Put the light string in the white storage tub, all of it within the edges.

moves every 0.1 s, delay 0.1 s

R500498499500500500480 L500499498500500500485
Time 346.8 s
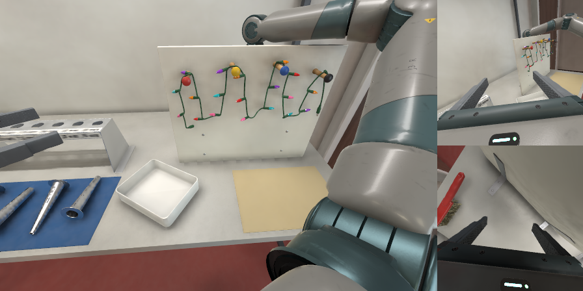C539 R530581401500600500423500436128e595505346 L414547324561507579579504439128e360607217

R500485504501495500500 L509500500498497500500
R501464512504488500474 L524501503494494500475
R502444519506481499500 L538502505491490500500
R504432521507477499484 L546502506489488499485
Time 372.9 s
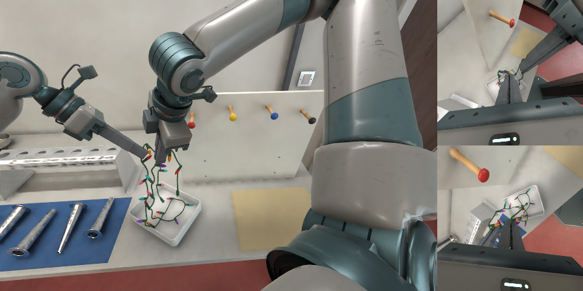C539 R462580332464591521543536417003e560491350 L451580337557581515555476420003e373567264

hold
hold
hold
L501499500501501500500
R503502500500498499500 L504500505504507501500
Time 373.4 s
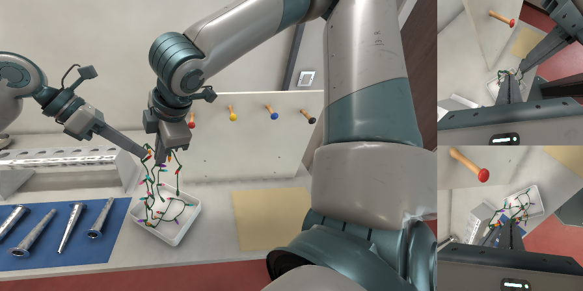C539 R462580332464591521543536417003e560491350 L451580337557581515555476420003e373567264

R506505502501495498500 L508502512509513502500
R507509503500495498500 L511505518513518504500
R506512502 L511508520516522505500
R501516499497502499500 L509513519519525506500
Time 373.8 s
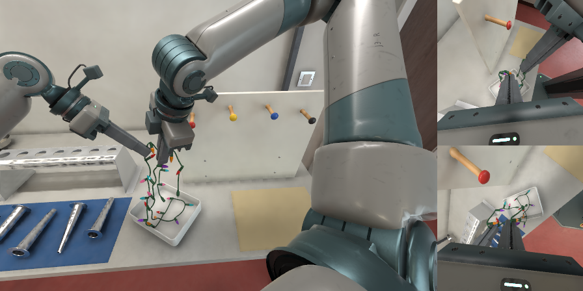C539 R463582333465591520546535419003e561492351 L452581340557581514546483413003e376567267

R496521495494507500500 L506518517522528507500
R489527490490515500500 L502525513525532508500
R484533486487521501500e463510512 L498531510527534509500
R480539484486525502500e455513514 L495539505527534510500
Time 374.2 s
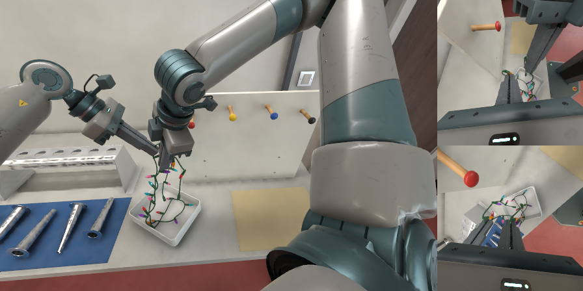C539 R463588332466593517542531414003e557494353 L455586346556582515519506402003e380570270

R479542484486527503500e454518515 L492543500525530510500
R482543486488524503500e458522515 L491547493518521508500
R485540489490520503500 L491545488511512506500
R491529493493513502500 L493533489
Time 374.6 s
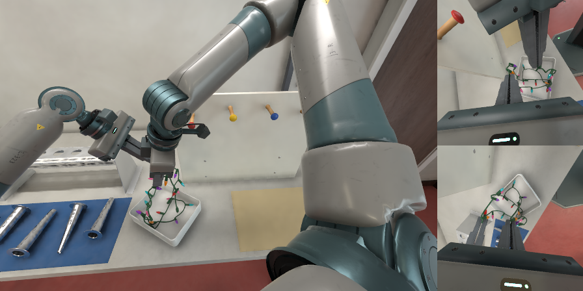C539 R457601328468594512516517403003e544499357 L453600347553583519484532407003e379580267

L496518492503502502500
hold
hold
hold
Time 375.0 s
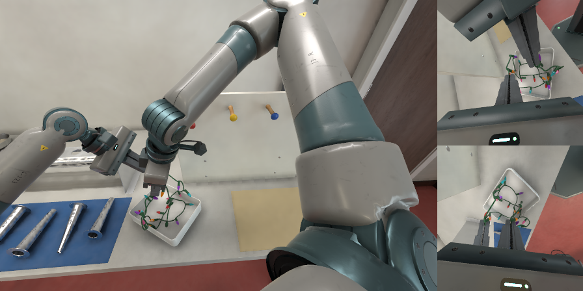C539 R454609326468594510504512401003e538503359 L451608345551583521479536409003e377585263

hold
hold
hold
hold
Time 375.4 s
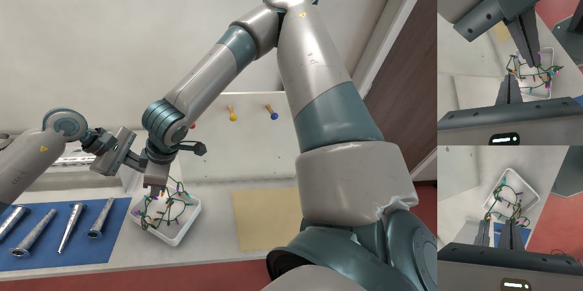C539 R454609327468594510504511401003e538503359 L451608345551583521479537409003e377585263

hold
hold
hold
hold
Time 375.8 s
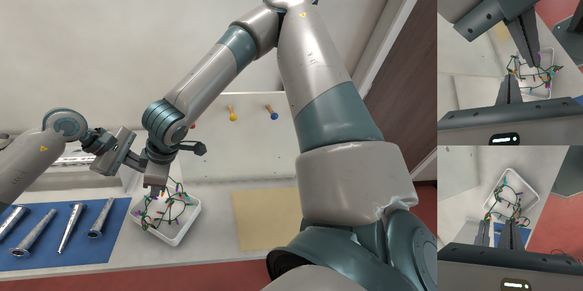C539 R454609327468594510504511401003e538503360 L451608345551583521479537409003e377585263

hold
hold
hold
hold
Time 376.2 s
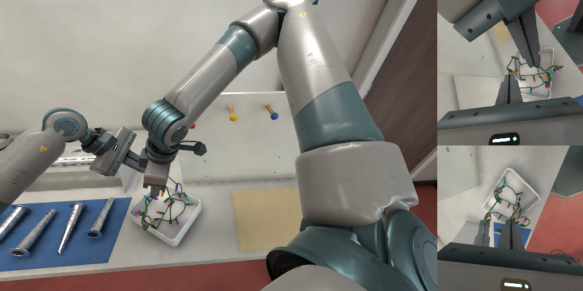C539 R454609327468594510504511401003e538503359 L451608345551583521479537409003e377585263

hold
hold
hold
hold
